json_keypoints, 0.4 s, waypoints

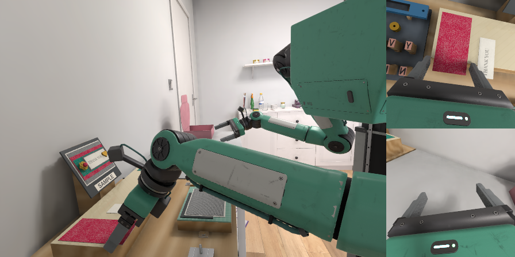R 288 -540 106, 94 -17 -28, -5 -92 38, 110. L 713 101 80, 57 -23 -79, -37 -93 0, 87. Base. Camera 631 518 354, -18 -97 -19, -98 20 -7
{"right": {"points": [175.1, -519.4, 139.7, 291.5, -479.6, 80.7, 285.3, -599.5, 130.5]}, "left": {"points": [644.8, 128.2, 174.9, 693.0, 51.3, 79.9, 732.5, 150.7, 79.7]}, "base": [0.0, 0.0, 0.000]}

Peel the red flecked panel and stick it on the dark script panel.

{"right": {"points": [175.2, -519.9, 138.8, 291.7, -480.1, 79.9, 285.4, -600.0, 129.8]}, "left": {"points": [644.4, 128.0, 174.7, 696.0, 58.8, 79.8, 729.5, 143.3, 79.8]}, "base": [-0.5, -0.8, 0.000]}
